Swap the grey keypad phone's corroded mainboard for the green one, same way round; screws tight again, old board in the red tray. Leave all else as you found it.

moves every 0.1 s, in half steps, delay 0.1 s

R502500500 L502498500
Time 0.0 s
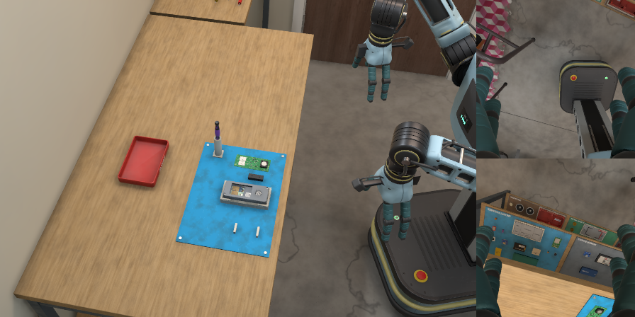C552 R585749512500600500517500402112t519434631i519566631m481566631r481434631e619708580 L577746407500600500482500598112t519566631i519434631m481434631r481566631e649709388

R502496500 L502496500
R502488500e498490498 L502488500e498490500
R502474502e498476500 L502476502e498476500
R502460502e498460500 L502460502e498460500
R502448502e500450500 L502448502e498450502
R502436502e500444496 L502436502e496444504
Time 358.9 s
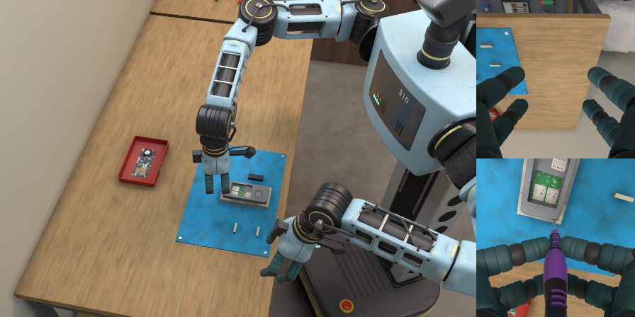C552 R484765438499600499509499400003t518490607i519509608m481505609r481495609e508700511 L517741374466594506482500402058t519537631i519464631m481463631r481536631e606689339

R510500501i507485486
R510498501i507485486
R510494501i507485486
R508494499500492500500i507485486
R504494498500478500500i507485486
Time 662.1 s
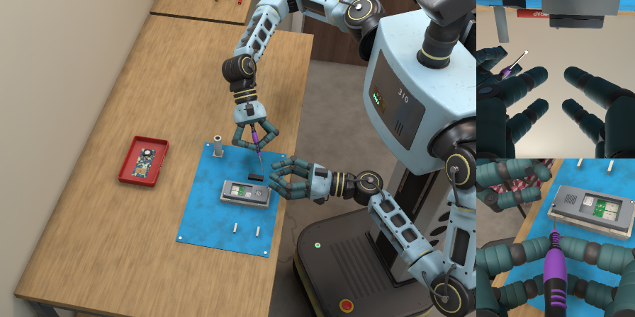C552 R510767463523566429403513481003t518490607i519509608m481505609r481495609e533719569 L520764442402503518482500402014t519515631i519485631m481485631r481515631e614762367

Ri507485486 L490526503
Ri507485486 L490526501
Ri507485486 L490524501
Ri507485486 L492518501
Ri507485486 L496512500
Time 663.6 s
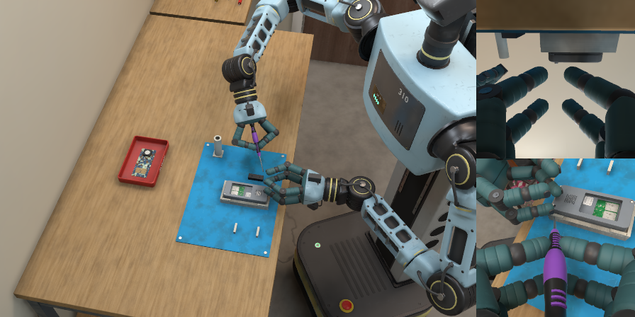C552 R510767463523566429403513481003t518490607i519509608m481505609r481495609e533719569 L518770442402503518482500402014t519515631i519485631m481485631r481515631e613763368

Ri507485486
Ri507485486
Ri507485486
Ri507485486
Ri507485486 Lt500497499i500504499m500504499r500496499
Ri507485486 L500500502t500489495i500516493m500516493r500484493
Ri507485486 L500502502t500496498i500506498m500506498r500494498
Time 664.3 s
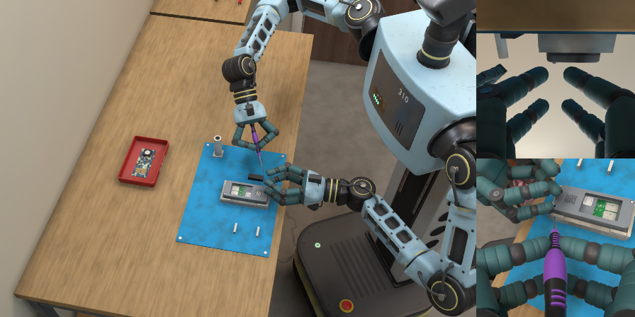C552 R510767463523566429403513481003t518490607i519509608m481505609r481495609e533719569 L518771442402503518482500402006t519511630i519490630m481490630r481510630e613763368

Ri507485486 L500504502t500489495i500516492m500517492r500484492
Ri507485486 Lt500501501i500500501m500501500r500499500
Ri507485486 L502504500t500492497i500513494m500515493r500485493
Ri507485486 L502506500t500503503i500494504m500495503r500505503
Ri507485486 L502506500t500502501i500497502m500499501r500502501
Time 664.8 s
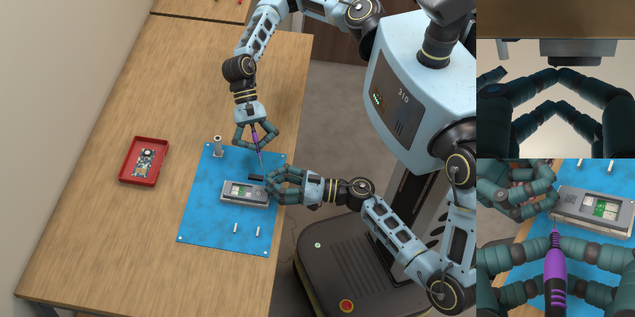C552 R510767463523566429403513481003t518490607i519509608m481505609r481495609e533719569 L518772442402503518482500402000t519508629i519495628m481494629r481506629e613763368

Ri507485486 L502506500t500504502i500494503m500495502r500505502
Ri507485486 L502506500t500502501
Ri507485486 L502508500i500496501m500498501r500502501
Ri507485486 L502508500t500499499i500503499m500503499r500498499
Ri507485486 L502508500t500496498i500509497m500509497r500492497
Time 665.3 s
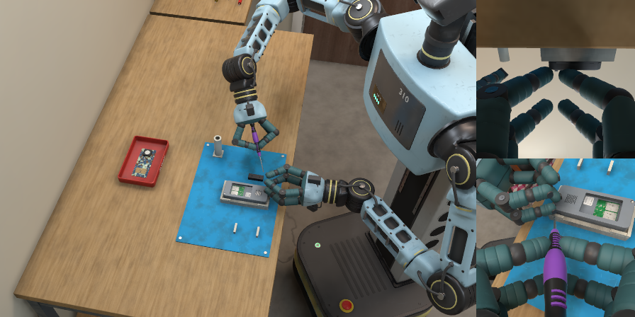C552 R510767463523566429403513481003t518490607i519509608m481505609r481495609e533719569 L518772442402503518482500402004t518510630i519490631m481490630r481510630e613763369

Ri507485486 Lt501493497i500513495m500512495r500488495
Ri507485486 Lt501493497i500513494m500510495r500489495
Ri507485486 Lt501494498i500511495m500508496r500491496
Ri507485486 Lt501496498i500507496m500506497r500493497
Ri507485486 Lt501498499i500504498m500505498r500495498
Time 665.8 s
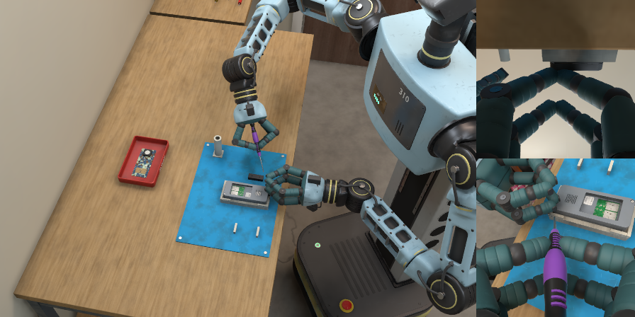C552 R510767463523566429403513481003t518490607i519509608m481505609r481495609e533719569 L518772443402502518482500402000t518507629i519496629m481494629r481506629e613763369

Ri507485486 Lt501499500i500502500m500503499r500497499
Ri507485486 L502508498t501500500i500501500m500502499r500498499
Ri507485486 Lm500502499
Ri507485486 Lt501500500i500500499m500501500r500499500
Ri507485486 Li500501499
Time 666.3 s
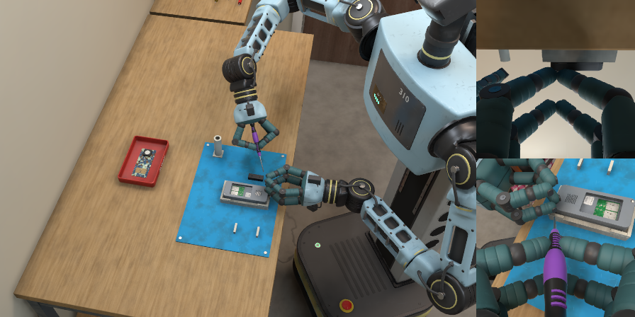C552 R510767463523566429403513481003t518490607i519509608m481505609r481495609e533719569 L518772443402502518482500402000t518508630i519493630m481493630r481507629e613763369

Ri507485486 Li500502499
Ri507485486 Lt501496499i500508497m500507497r500493497
Ri507485486 Lt501488494i500520490m500518490r500482490
Ri507485486 Lt501480489i500530480m500529480r500471480
Ri507485486 L500508498t501480487i500530478m500531477r500469477
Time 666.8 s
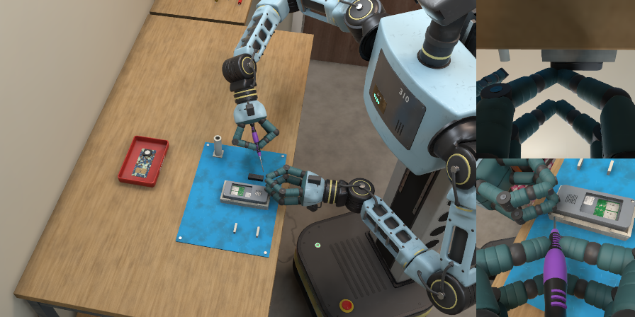C552 R510767463523566429403513481003t518490607i519509608m481505609r481495609e533719569 L518772442402502518482500402000t518506629i519498628m481495629r481505629e613763369

Ri507485486 Lt501480488
Ri507485486 Lt501504502i500494503m500497502r500504502
Ri507485486 Lt501501503i500493504m500500502r500500502
Ri507485486 Lt501500502m500501502
Ri507485486 Lt501503501r500497501
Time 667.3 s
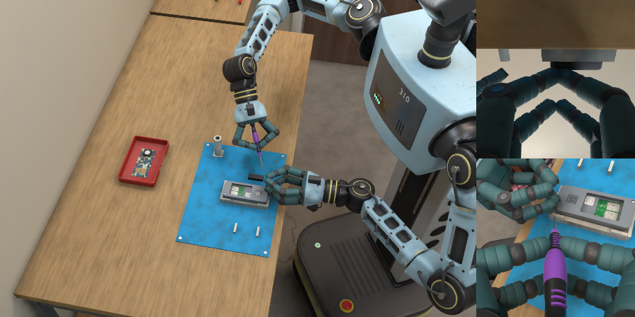C552 R510767463523566429403512481003t518490607i519509608m481505609r481495609e533719569 L518772442402502518482500402000t518506631i519496629m481493631r481507631e613763369

Ri507485486 L498510500t501493496i500510495m500514492r500486493
Ri507485486 Lt501484490i500523485m500527481r500474482
Ri507485486 Lt501478486i500530477m500534473r500466473
Ri507485486 Lt501478486i500530478m500534474r500466474
Ri507485486 Li500529478
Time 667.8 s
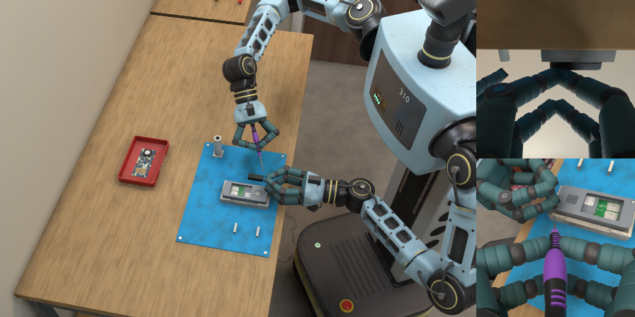C552 R510767463523566429403512481003t518490607i519509608m481505609r481495609e533719569 L518772442402502518482500402000t518506630i519498628m481496630r481505630e613763369

Ri507485486
Ri507485486
Ri507485486
Ri507485486
Ri507485486
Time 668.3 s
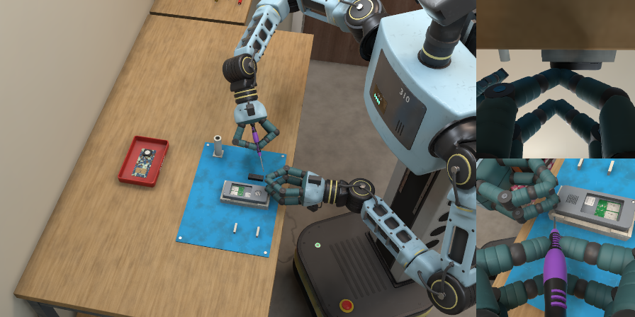C552 R510767463523566429403512481003t518490607i519509608m481505609r481495609e533719569 L518772442402502518482500402000t518507630i519499628m481496630r481505630e613763369

Ri507485486 L498508498
Ri507485486 L498504498
Ri507485486 L498502498
Ri507485486 L498500498
Ri507485486 L498498498e491498495
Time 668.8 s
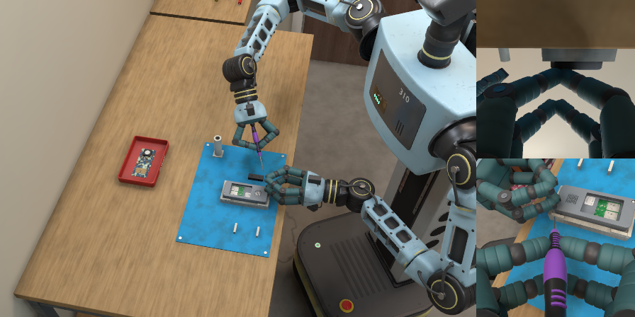C552 R510767463523566429403513481003t518490607i519509608m481505609r481495609e533719569 L518772442402503518482500402000t518508630i519499628m481496630r481505630e613763369

Ri507485486
Ri507485486 L500498498
Ri507485486 L500496498
Ri507485486
Ri507485486 L500496498
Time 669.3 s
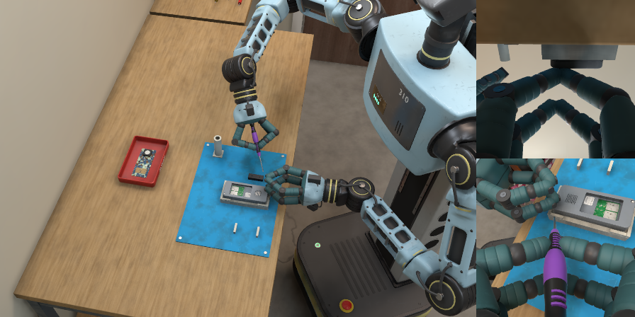C552 R510767463523566429403513481003t518490607i519509608m481505609r481495609e533719569 L518772442402503518482500402000t518508630i519499628m481496630r481505630e612763368

Ri507485486 L500496498
Ri507485486
Ri507485486 L502496500
Ri507485486 L502498500
Ri507485486
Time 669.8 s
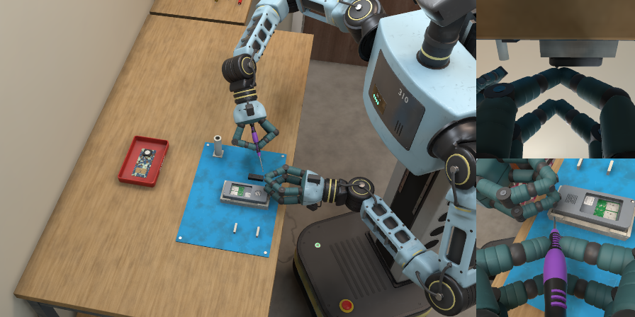C552 R510767463523566429403513481003t518490607i519509608m481505609r481495609e533719569 L517771442402503518482500402000t518508630i519499628m481496630r481505630e612763368

Ri507485486
Ri507485486
Ri507485486 L502498500i500528478m500532474r500468474
Ri507485486 L502496500t500481489i500522484m500526481r500474481
Ri507485486 L502492500t500487493i500514491m500518488r500482488
Ri507485487 L502490498t500494497i500505497m500508495r500492495
Ri507485487 L502486498t501500500i500496501m500500499r500500499
